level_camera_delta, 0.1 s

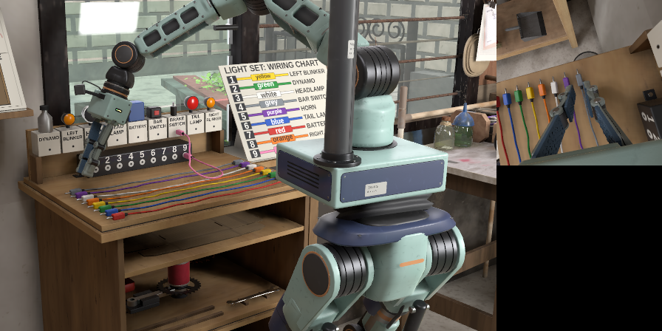R -380 450 1641, -34 90 -25, -60 -1 80, 19. Camera 530, 0 26 97, 100 -1 0

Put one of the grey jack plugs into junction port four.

R492518496500500500500
